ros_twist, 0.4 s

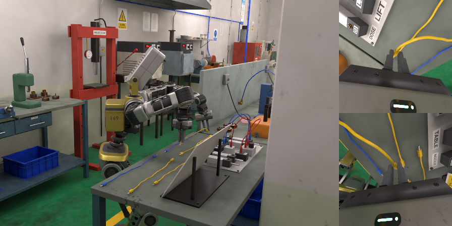R 324 -98 77, -2 -9 -100, 73 -68 5, 13. L 533 140 78, 27 3 -96, -93 26 -26, 13. Base. Camera 10 -1972 672, 12 97 -22, 99 -12 4

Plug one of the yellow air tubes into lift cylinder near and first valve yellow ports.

right_twist: {linear: {x: 0.135, y: 0.033, z: 0.046}, angular: {x: 0.41, y: -0.38, z: -0.05}}
right_gripper: {position: 0.000}
left_twist: {linear: {x: 0.054, y: -0.060, z: 0.047}, angular: {x: -0.59, y: 0.12, z: 0.35}}
left_gripper: {position: 0.000}
cmd_vel: {linear: {x: 0.000, y: 0.000}, angular: {z: 0.000}}
